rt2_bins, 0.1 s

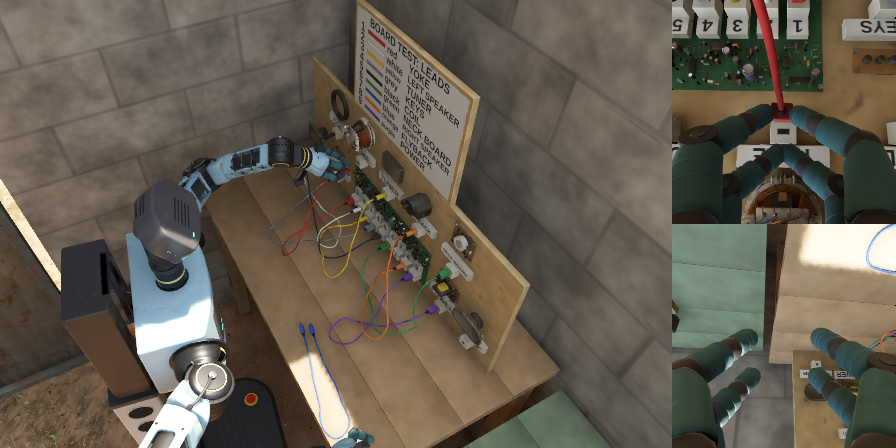R 357 -417 175, 59 19 -78, -31 95 0, 40, tips 18 -28 131, 19 28 131, -19 28 131, -19 -28 131. L 550 356 243, 82 13 -56, -16 99 0, 10, tips 18 11 130, 19 -15 131, -19 -5 130, -19 5 130. Base. Camera 169 -757 1318, 21 63 -75, 95 -31 0

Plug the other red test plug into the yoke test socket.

0 128 128 128 128 128 128 164 128 128 128 128 128 128 128 128 128 128 128 128 128 128 128 128 128 128 255 128 128 128 128 128 128 128 128 128 128 128 128 128 128 128
